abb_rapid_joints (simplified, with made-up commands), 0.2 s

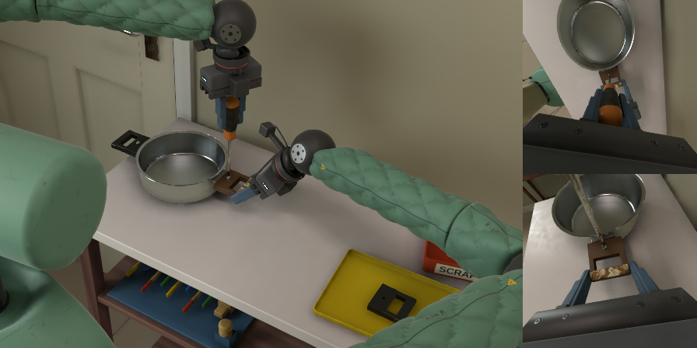R joints 89 31 -98 102 -74 42 -30, 754 106 47, -1 68 -73, 100 1 0, 66. L joints -66 139 72 105 107 -84 -58, 755 151 206, 0 0 -100, 88 -48 0, 28. Torso joints 546. Base. Camera -202 -455 972, 68 38 -62, 51 -86 4
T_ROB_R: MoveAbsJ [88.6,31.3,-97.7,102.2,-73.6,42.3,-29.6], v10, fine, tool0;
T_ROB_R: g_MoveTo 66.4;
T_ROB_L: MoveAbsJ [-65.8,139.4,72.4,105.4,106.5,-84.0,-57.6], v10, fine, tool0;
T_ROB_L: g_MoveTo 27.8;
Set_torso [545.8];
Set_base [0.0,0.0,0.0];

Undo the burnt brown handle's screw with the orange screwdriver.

T_ROB_R: MoveAbsJ [88.7,31.3,-97.7,102.2,-73.6,42.3,-29.6], v10, fine, tool0;
T_ROB_R: g_MoveTo 56.4;
T_ROB_L: MoveAbsJ [-66.2,139.4,73.0,105.5,106.3,-84.3,-85.5], v20, fine, tool0;
T_ROB_L: g_MoveTo 0.0;
Set_base [0.2,0.0,0.0];
